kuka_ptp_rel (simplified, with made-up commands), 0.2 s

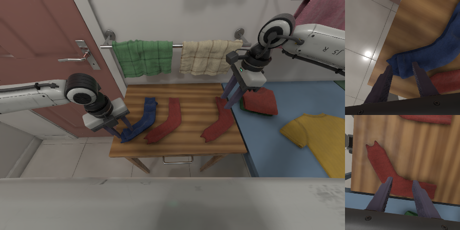R joints 92 51 -90 102 -86 88 -41, 467 -230 948, 0 8 -100, 100 3 0, 47. L joints 83 58 -96 126 78 -79 103, 365 212 863, 3 -5 -100, 57 -82 6, 47. Torso joints 368. Base. Head 0 56. Camera 141 0 1324, 56 0 -83, 0 -100 0

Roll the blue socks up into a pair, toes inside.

L: PTP_REL {A1 -0.55, A2 -0.37, A3 -0.25, A4 -0.41, A5 -0.63, A6 0.42, A7 0.08}
